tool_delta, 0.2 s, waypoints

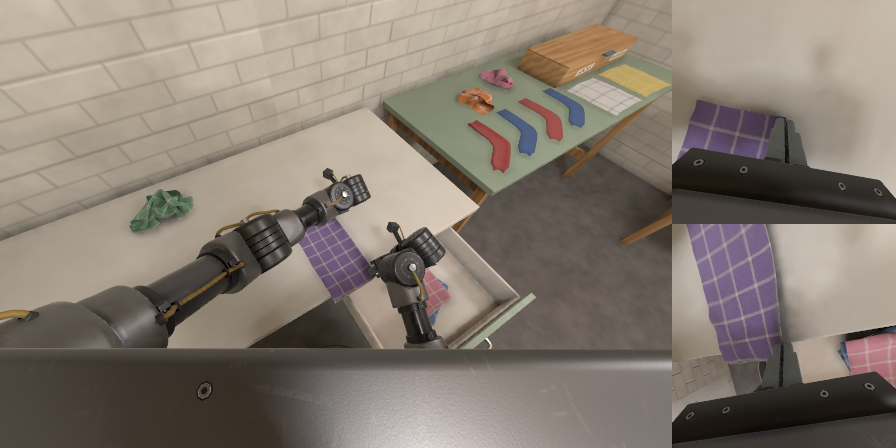R 112 700 287, -42 90 10, 81 33 48, 2. L -31 702 526, -39 84 38, 85 17 50, 2. Base. Head 0 57. Camera 1526, 0 84 54, 100 0 0

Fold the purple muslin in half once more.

R500503498499500499512 L500503499500501500512 B500500500
